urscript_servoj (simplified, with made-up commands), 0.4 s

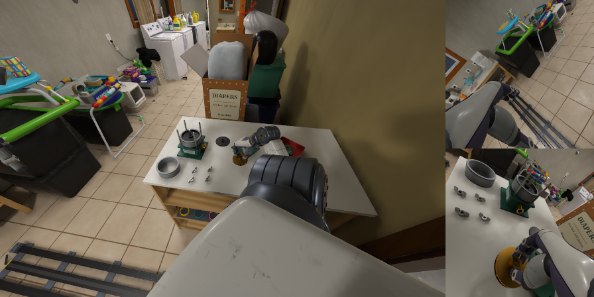R joints -25 20 58 117 51 -81 -26, 280 -550 82, 0 0 -100, 99 -17 0, 15, tips 15 29 124, 24 60 125, 6 58 125, -10 42 56, -22 41 51. L joints 93 12 -67 83 55 -98 61, 625 -5 405, 0 0 -100, -100 0 0, 96, tips 15 12 123, 21 -106 124, 4 -106 125, -13 -107 122, -28 -104 102. Torso joints 787. Base. Head -58 46. Camera 92 -69 660, 37 -60 -72, -85 -52 0
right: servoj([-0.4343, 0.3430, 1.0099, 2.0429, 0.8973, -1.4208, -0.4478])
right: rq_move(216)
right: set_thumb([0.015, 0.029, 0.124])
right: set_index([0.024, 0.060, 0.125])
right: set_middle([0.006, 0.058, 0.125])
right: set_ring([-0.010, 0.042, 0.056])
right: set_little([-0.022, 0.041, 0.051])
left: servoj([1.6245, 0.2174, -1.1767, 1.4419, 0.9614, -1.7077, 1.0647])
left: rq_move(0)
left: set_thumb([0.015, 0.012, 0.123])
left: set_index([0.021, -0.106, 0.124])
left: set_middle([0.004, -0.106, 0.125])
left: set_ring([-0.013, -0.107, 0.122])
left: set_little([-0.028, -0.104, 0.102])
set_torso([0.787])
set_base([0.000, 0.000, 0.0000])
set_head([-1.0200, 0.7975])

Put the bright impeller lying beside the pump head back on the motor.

right: servoj([-0.2616, 0.5593, 0.8717, 1.9964, 0.9241, -1.5422, -0.3494])
right: rq_move(255)
right: set_thumb([0.016, 0.051, 0.117])
right: set_index([0.022, 0.049, 0.121])
right: set_middle([0.006, 0.048, 0.120])
right: set_ring([-0.010, 0.043, 0.055])
left: servoj([1.6230, 0.2190, -1.1769, 1.4445, 0.9611, -1.7071, 1.0658])
set_torso([0.788])
set_base([0.000, 0.000, -0.0004])
